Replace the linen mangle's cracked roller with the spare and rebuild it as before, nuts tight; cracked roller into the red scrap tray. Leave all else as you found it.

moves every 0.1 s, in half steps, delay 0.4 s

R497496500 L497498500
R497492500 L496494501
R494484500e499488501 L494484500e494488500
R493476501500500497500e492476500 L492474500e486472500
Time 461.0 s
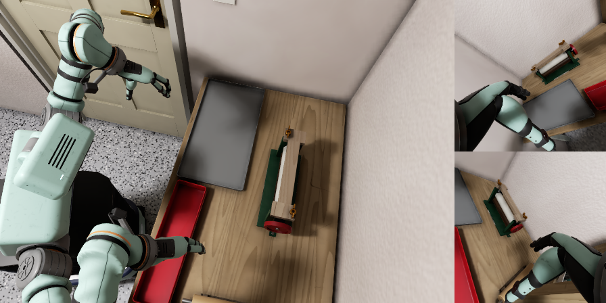C564 R475679276500600500599500513081t513490603i518589604m503590605e427675216 L451663371500600500401500486081t513510603i518411604m503410605e400657426

R492466500e489464500 L489466500500500497500e483464500
R492460500e487458501 L492462500e484458498
R496454501e487450504 L497456500e485452495
R499450501e489448505 L499448501e486448494
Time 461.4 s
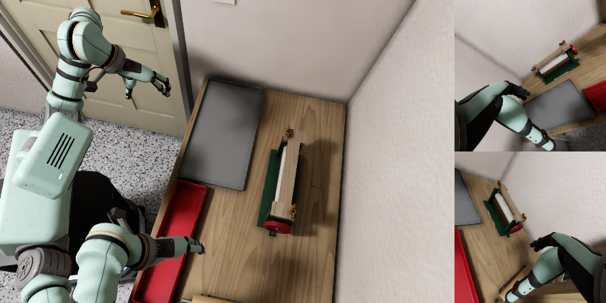C564 R475677276500600500599500513081t513490603i518589604m503590605e427674216 L451661371500600500401500487081t513510603i518411604m503410605e400656426

R499446501e489446505 L499446501e486448494
R497450500e487446504 L497450500e486450494
R497456500e486452502 L497458500e489454497
R497458500e489454503 L497460500e490456498
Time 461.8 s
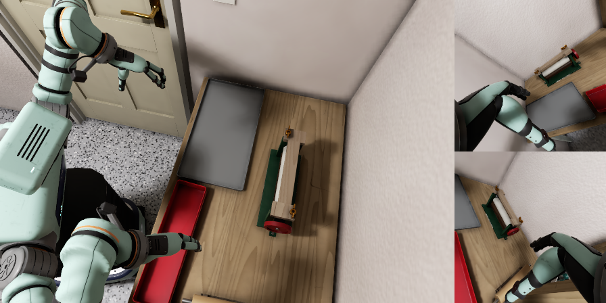C564 R473666276501600500599499513081t513490603i518589604m503590605e422661216 L449650371501600500401501487081t513510603i518411604m503410605e393643425

R500458500e489452503 L499458501e489456497
R500460500e489454503 L499460501e492458497
R499460501e490456504 L499460501e492458497
R499458501e490456504 L497460500e492458497
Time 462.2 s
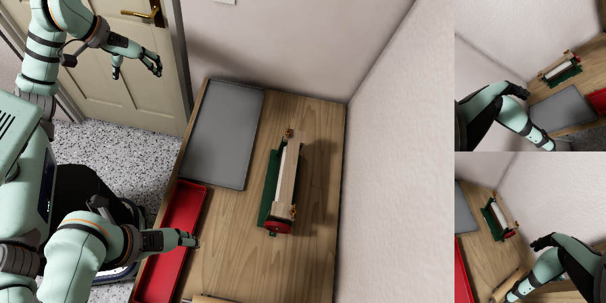C564 R473655276501600500599499513081t513490603i518589604m503590605e419649217 L449640371501600500401501486081t513510603i518411604m503410605e390631423

R497460500e491456503 L497462500e492458497
R499460501e490454504 L499458501e493456496
R499456501e490452504 L499456501e492456494
R499458501e491456505 L499458501e493458496
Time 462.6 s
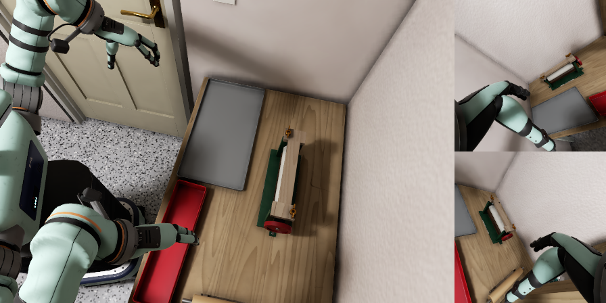C564 R473647276501600500599499513081t513490603i518589604m503590605e416638217 L449631371501600500401501487081t513510603i518411604m503410605e387621422

R499458501e493456504 L499458501e494458494
R500456500e491454505 L500458500e494456494
R500456500e491454505 L500458500e494456494
R497458500e491456505 L499458501e494458494
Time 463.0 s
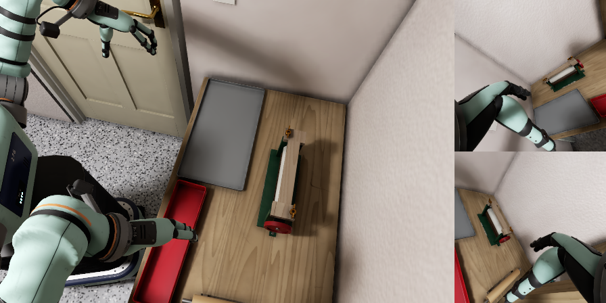C564 R473639276501600500599499513081t513490603i518589604m503590605e414630218 L449623371501600500401501487081t513510603i518411604m503410605e385613422

R499460501e494458506 L499458501e496460493
R499460501e494458506 L499458501e497462494
R499458501e494456506 L500458500e497460494
R500458500e494456506 L500458500e496458493
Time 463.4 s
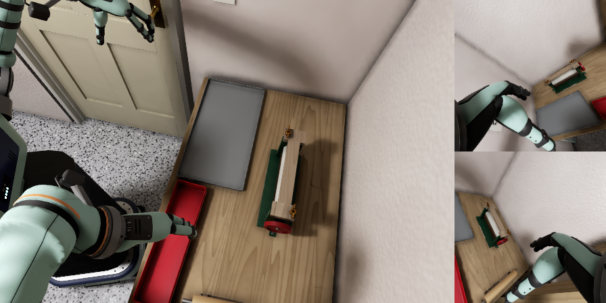C564 R474630276501600500599499513081t513490603i518589604m503590605e411620218 L450614371501600500401501487081t513510603i518411604m503410605e383603420

R499460501e496458507 L499460501e497460494
R499460501500500500500e497460506 L499462501500500500500e499464496
R500458500e496458507 L499460501e500462494
R500462500e497458506 L499460501e499462496
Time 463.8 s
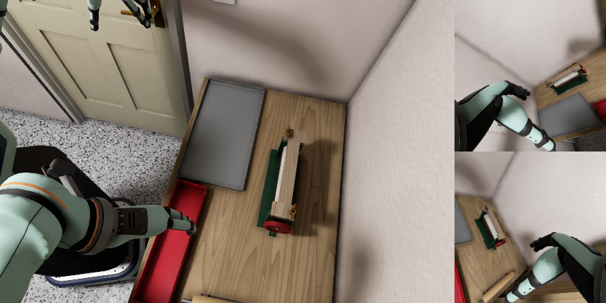C564 R474620276501600500599499513081t513490603i518589604m503590605e409607220 L450604371501600500401501487081t513510603i518411604m503410605e381591419

R499468501e497460503 L500468500e499464499
R499474501500500500500e497466503 L500476500e500470500
R499484501e500478503 L499484501e501482499
L499492501e504494499
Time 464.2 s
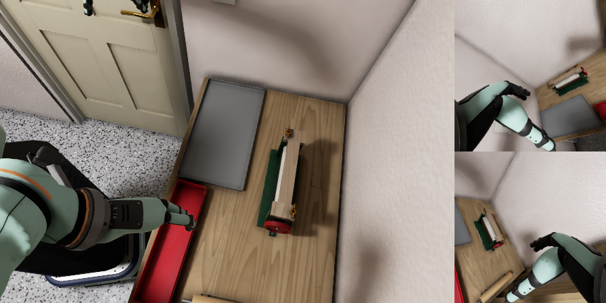C564 R475612276500600500599500513081t513490603i518589604m503590605e408598221 L450595371500600500401500487081t513510603i518411604m503410605e380583418

L499496501499500501500
R499494499
hold
hold
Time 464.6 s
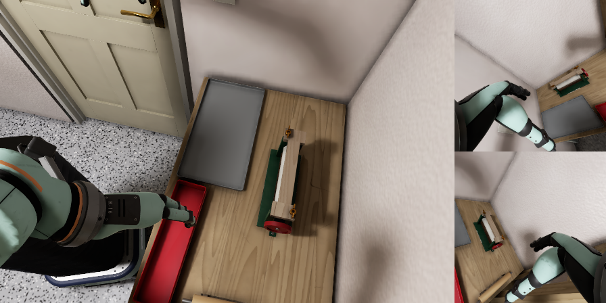C564 R475609277500600500599500513081t513490603i518589604m503590605e407592221 L451593371500600500401500487081t513510603i518411604m503410605e380578418

hold
L499498499501500499500
L507508493504504499500
L520524486510510499500e533520491
